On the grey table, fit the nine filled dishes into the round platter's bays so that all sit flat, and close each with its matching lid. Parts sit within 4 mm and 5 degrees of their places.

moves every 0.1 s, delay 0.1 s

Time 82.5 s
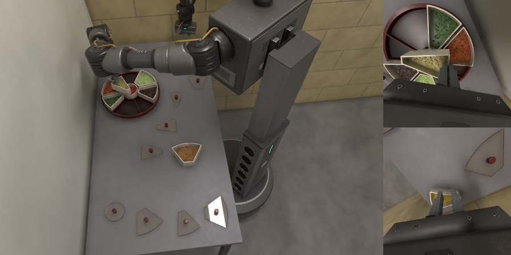C557 R495793582499600500402499519020e539685592 L406788509500600500427500568003e419698450

R499500499 B497500463
L499500499 B497500475
L499500498 B498500487
R498499498 L499500497
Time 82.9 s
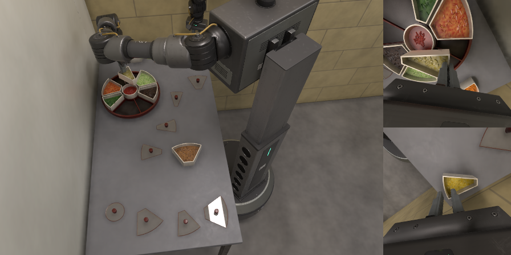C557 R508793588499600500404499529020e555685593 L412788524500600500434500575003e419698467

hold
hold
hold
hold
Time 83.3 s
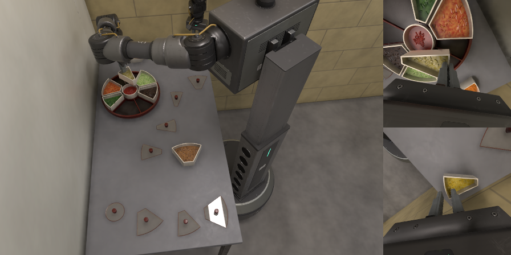C557 R507793587500600500404499529020e556685593 L412788523500600501434500575003e419698467

hold
hold
hold
L496500501
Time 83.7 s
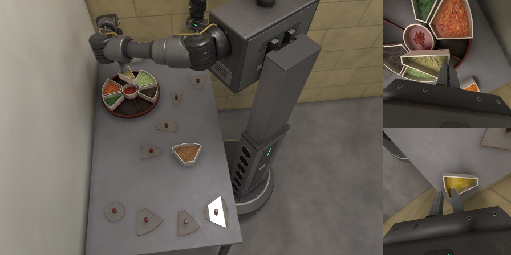C557 R507793588499600500404499529020e555685593 L412788523500600500434499575003e419698467

L491500504
L483499507
L476499510500501500500
L470500512
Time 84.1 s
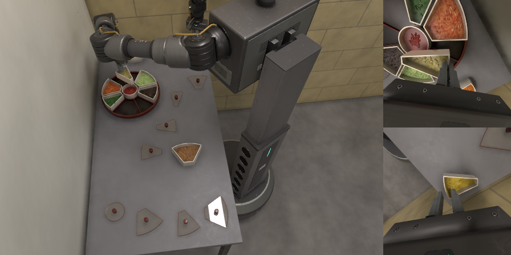C557 R507793588499600500404499529020e555685593 L408788525500600500434500575003e420698469

L471502511
L480505508
L490507504500501501500
L497505501
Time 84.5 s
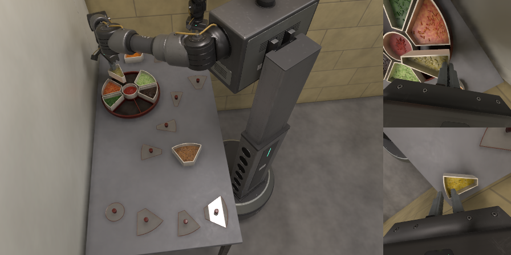C557 R507793588500600500404499529020e555685593 L398790529500600500435500576003e424697478

hold
hold
hold
hold
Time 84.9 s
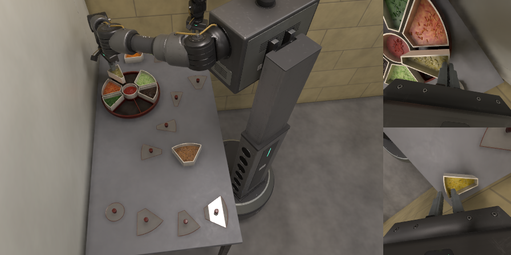C557 R507793588499600500404499529020e555685593 L397791529500600501435499576003e424698479

R502506501 L500505500500499500500
R504513501500501500500 L500511500
R505524501e504524499 L500519500
R504531501e504531497 L500523501
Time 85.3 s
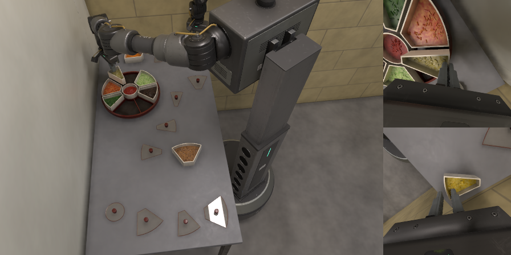C557 R508796588499600500404499530020e556687593 L397794529500600501435499576003e425700480

R503530500 L500522501
R500521500 L500517501
R500510500 L500513500
L500511499
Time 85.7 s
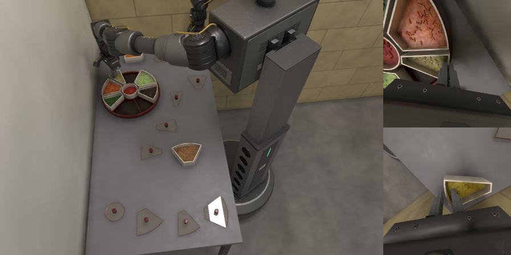C557 R509807588500600500405500530020e556697591 L397802529500600501435499576003e429705484

L500506499
hold
hold
R499500500500500500480
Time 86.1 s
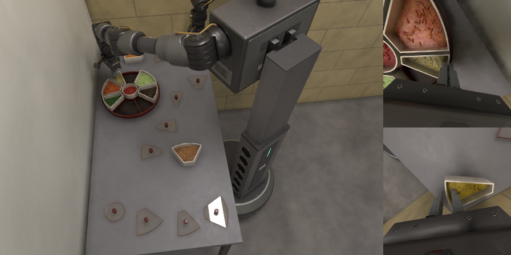C557 R509807588499600500405499530020e556697591 L397804529499600500435499576003e431707486

hold
hold
hold
hold
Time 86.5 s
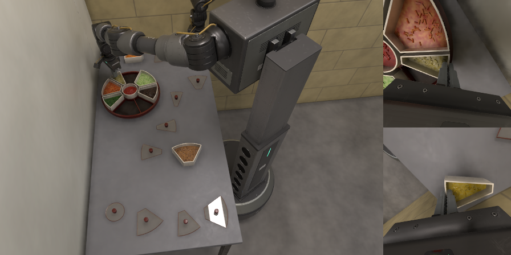C557 R509807588499600500405499530003e556697591 L397804529499600500435499576003e430706486

hold
hold
hold
L500503500500499500511
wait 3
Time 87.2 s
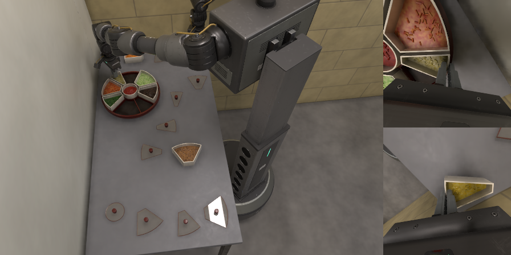C557 R509807588500600500405500530003e556697591 L397804529499600500434500575013e431707486

R500497500 L500496500500500500508
R500492500 L501490500
R500481500 L503481499500502500500
R500469499500501500500 L509471496501504500500
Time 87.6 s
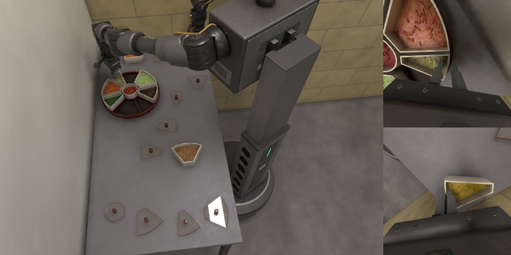C557 R509806588500600500405500530003e556696591 L397803529499600500434500575022e430706485

R500462495500507500500 L522471490500510499500
R499462487500518500500 L540481483500518500500
R499472481500528500500e501486503 L554494479500524500500
R498483478499533500500 L560499476500527500500
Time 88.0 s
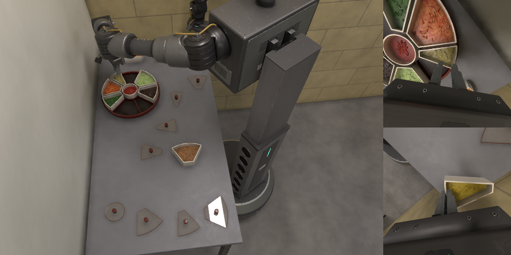C557 R509793586499600501408499540003e559688595 L405793526499600500445499583022e422700473

R498493478499535500500 L560500477500528499500e493500479
R498499478499535500500 L559501477499527499500e495499484
R498500478500535500500 L560501477499527499500
R498500477500535500500 L560501477500527499500e500498501
